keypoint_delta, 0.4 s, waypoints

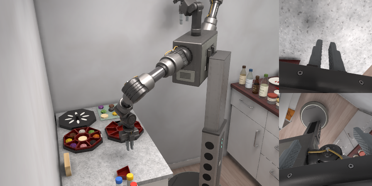R 312 398 2087, 0 100 0, 48 0 88, 110. L -92 1012 1410, 0 100 0, 90 0 43, 15. Base. Camera 1936, -1 42 91, 100 3 0

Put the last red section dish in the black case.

R500500500 L501504335501500493496499508 B500500500
